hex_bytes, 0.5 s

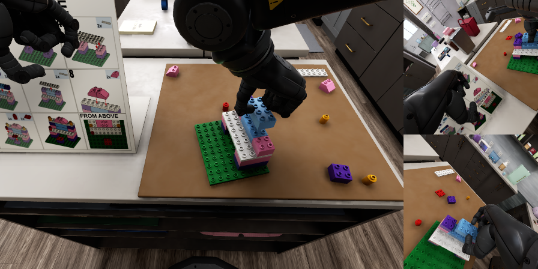R 109 267 253, -1 100 -1, 97 1 23, 16, tips 17 25 107, 17 67 108, 6 45 63, -10 43 56, -22 42 51. L -210 166 248, 0 100 0, -37 0 -93, 21, tips 16 -22 107, 17 -72 108, 7 -44 74, -10 -41 66, -21 -39 59. Base. Head 2 42. Camera 386, 0 80 60, 100 1 0

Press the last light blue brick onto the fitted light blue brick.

7FD8028827F87FB803FDE8008008008008008008008008008008008008008008008018067FE800800800C6F800800800800800800800800800800800800800800800800800800800800
